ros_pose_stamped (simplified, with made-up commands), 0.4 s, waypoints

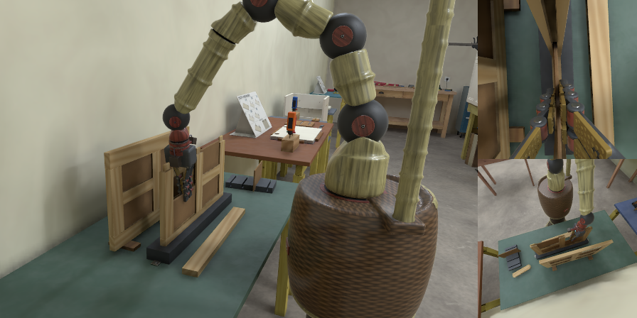R 534 -196 162, -6 -21 -98, -95 32 0, 5. Base. Camera 349 959 627, 1 -96 -28, -100 -2 4
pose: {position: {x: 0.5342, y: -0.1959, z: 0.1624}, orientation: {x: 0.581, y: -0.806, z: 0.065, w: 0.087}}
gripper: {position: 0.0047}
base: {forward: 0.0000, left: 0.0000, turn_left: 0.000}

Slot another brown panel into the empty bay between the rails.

pose: {position: {x: 0.5340, y: -0.1955, z: 0.1521}, orientation: {x: 0.581, y: -0.806, z: 0.065, w: 0.087}}
gripper: {position: 0.0000}
base: {forward: -0.0001, left: -0.0001, turn_left: 0.000}
